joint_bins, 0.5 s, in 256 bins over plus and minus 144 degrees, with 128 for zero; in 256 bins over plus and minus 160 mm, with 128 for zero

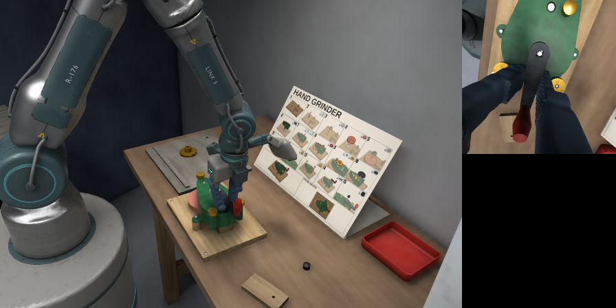R joints 31 27 127 13 27 71, 401 -190 118, 4 9 -99, 92 -39 0, 20. Torso joints 257. Base. Camera -213 -674 759, 66 52 -54, 62 -78 1

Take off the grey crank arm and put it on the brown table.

125 127 129 116 127 142 29 128 128 128 128
